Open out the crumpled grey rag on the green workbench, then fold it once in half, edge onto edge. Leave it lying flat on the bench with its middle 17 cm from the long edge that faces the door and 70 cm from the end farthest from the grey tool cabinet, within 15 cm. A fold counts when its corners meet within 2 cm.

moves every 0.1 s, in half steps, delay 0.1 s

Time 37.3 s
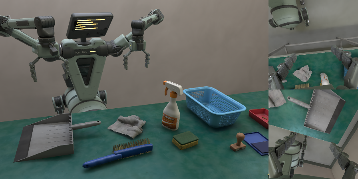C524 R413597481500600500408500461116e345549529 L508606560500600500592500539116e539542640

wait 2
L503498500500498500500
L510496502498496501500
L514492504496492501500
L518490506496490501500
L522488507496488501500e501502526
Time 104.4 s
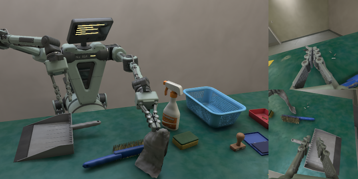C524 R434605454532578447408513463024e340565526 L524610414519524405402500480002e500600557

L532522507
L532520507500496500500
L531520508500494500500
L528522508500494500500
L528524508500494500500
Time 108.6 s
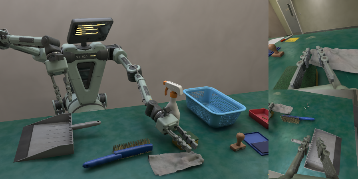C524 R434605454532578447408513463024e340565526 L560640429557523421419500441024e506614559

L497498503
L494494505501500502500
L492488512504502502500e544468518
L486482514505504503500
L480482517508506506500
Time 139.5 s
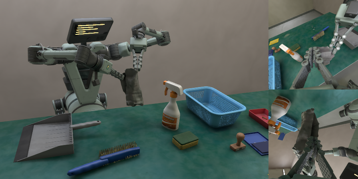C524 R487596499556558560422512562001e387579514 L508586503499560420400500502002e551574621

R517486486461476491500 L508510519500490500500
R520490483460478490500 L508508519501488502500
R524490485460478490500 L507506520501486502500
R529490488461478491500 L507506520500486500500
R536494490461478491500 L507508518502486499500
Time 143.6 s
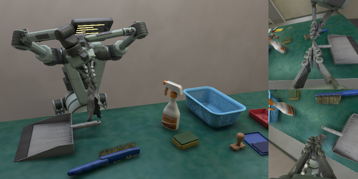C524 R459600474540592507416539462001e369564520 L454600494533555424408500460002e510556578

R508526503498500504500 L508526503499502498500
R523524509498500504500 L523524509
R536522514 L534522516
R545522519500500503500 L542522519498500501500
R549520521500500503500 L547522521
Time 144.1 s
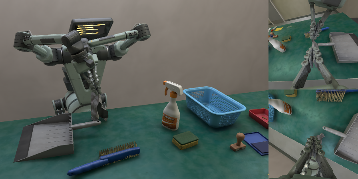C524 R466607477537593507415536462001e374565519 L461606497533554423408500461002e517559580

R552522521500500503500 L551524523e540506529
R552528521500500503500 L552528521499500498500
R549534521498500504500 L549532521
R549538521500500506500e544504505 L549540521
R549540521 L548542519499498498500
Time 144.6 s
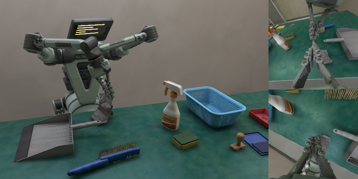C524 R480615483533594506413533462001e386566519 L475615503533553422408500461002e529563588

R549544521500500503500 L547544521
R545548519498500504500 L545548519
R545546519498498504500 L545548519
R545548519500500503500 L545548519499500498500
R545548519500500503500 L544548518
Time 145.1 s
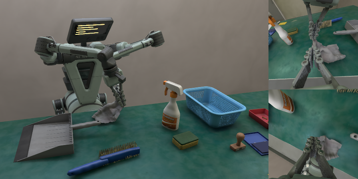C524 R493628488530595506412530462001e398571520 L487628508534552421408500461002e539571595

R544546518500500503500 L541546517
R541542517500500503500 L540542519
R538538517500500503500 L538540517498498501500
R537534516500500503500 L537536516
R536534514 L534534516499500498500
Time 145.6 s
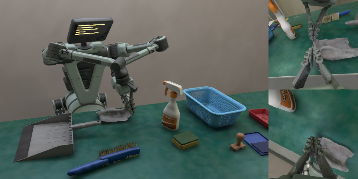C524 R504638493527596507412527462001e408577522 L497639513534551421408499460002e545578601

R532530512498500501500e537512516 L532530512e519516526
R523522509 L523522509e511508519
R516512507498500501500 L515512508
L507506505
hold
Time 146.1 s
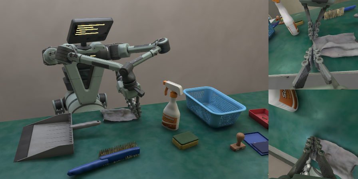C524 R511645496525597506411526462001e417581525 L504645516534550421408500461002e550583607

hold
hold
R500500500500500500522 L500500500500500500521
hold
hold
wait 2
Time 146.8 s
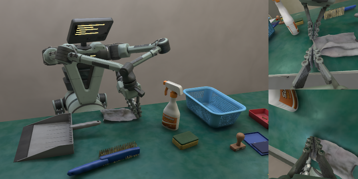C524 R510644495525597506411526462010e417581525 L504645516534550421408500461004e550583607

hold
hold
hold
R501500502
R505500503 L505498503
R512498505 L512496508
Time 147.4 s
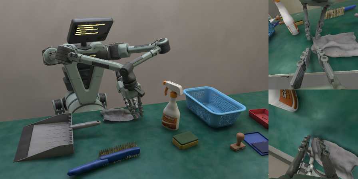C524 R511645496525597506411526462023e417581526 L504645516534550421408500461023e550583608

R519496507 L521492516
R523492509500502500500 L527488522501498504500
R518480509503510500500 L526478530505492515500
R507466505504518502500 L521468534509486523500
R489456499504528502500 L514462532512480532500
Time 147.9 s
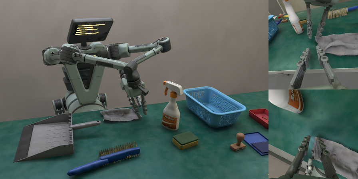C524 R515641498525597506409526467023e422581529 L510641522533555423410494457023e554582621

R478454495507536502503 L510464531514474541503
R467464489508540501500 L507472520512468542500
R461476488508544503500 L505480509509464542504e494480502
R457486487508546503500 L501488502508460540500
R457490489508546503505 L502490499507460539506
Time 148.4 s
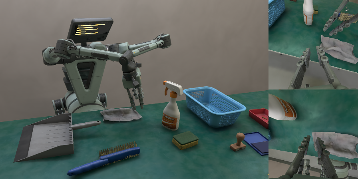C524 R508632496525597503403525504024e413571526 L512633528528574439433469432025e554578626

R456492488511548504500 L502492499507460539500
R456490488511548504500 L503492497507460539500
R456490488508548503500e466468500 L502492496507460539500
R456490488508548503504 L500492497507460539503
R457492489508550503500 L502492496506458537500
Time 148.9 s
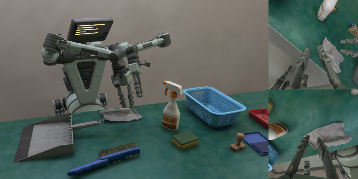C524 R496629493523597501413520545028e404565525 L513631527519586452474458413029e553577624

R458496488510550505500 L502494490507456533500
R463498490510552505500 L501498483509454529500e489488472
R465500490508554503500 L501500476511452525500e485482463
R467500492508556503500 L501502473512450524500
R467502492508556503500 L502504472512450524500
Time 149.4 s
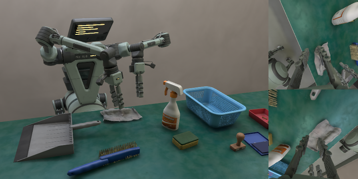C524 R485628490520598498445513582032e396559526 L513629523509593466526464410032e551575618

R467504492508556503500e480492498 L502502472511450522500
R467502492508556503500e479496497 L501502470510450521500
R467504492508556503500e479500494 L499504464511450519500
R468506493507556505500e480500496 L499508456513452518500
R468508493507554505500e481506493 L498512442513454515500
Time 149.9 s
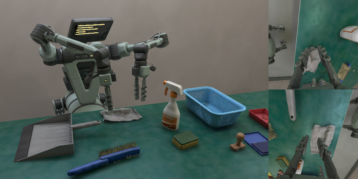C524 R475629487514599496501504600032e390557525 L513630514501598481575487435032e544574602

R471510493507550505500e484506493 L495516433513456512500
R478512495505540503500e490500498 L494514437509464508500
R485508497504526502500e496496501 L495510454505476503500
R493502501501514502500 L499506477501488502500
R497500500
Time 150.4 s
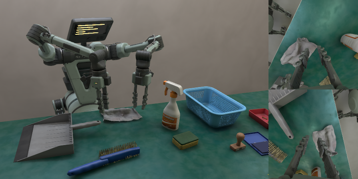C524 R469631486510599496536500593032e387557525 L512634499496600491592500462032e536575587

L500500500
hold
R502502499 L500500497
R506510498 L506508492
R509522498 L510518484
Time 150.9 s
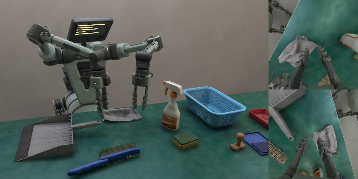C524 R469632486510599496538500593032e388557525 L512634498496599490593500463032e535576586

R509536495e507526486 L515528477
R509542495e503536479 L515534477
R507540496 L508536485
R503534497 L503534495
R500528500 L502528499
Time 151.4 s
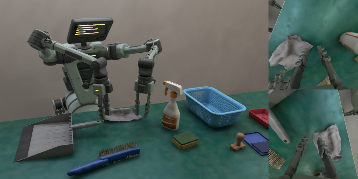C524 R471641485510599496538500593032e389564521 L515643493496599490593500463032e534581583

R500522500500500500497 L500524500500500500497
R500516503 L498516501
R501508504500500500491 L498508501500500500491
R501502504 L496504501
R502502506500500500487 L494504502500500500488e498492501
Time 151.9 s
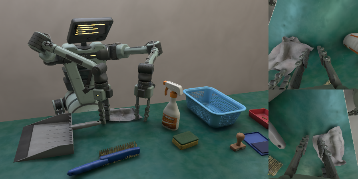C524 R471646485510599496538500593024e389565520 L515647493496599490593500463024e534583583

R504500507 L493504504
R504500507500500500482 L493504504500500500482
R504500507 L493502504
R504500507 L493502504
R504500507 L494500502
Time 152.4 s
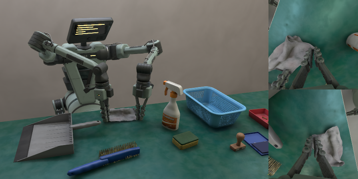C524 R472646487510599496538500593002e390565521 L513647494496599490593500463002e534582583

R502500506 L494500502
hold
hold
hold
R497492503500498497500 L498492504500502500500
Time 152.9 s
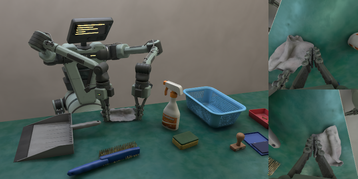C524 R472646488510599496538500593001e390564521 L512647495496599490593500463001e535581583

R494482505500496497500 L498482510
R491470511499492496500 L496466517497504500500
R488460513500490494500 L497454524498506501500
R485450516500488494500 L495446531498508501500
R484444521500486494500 L492442533498508501500e510470531
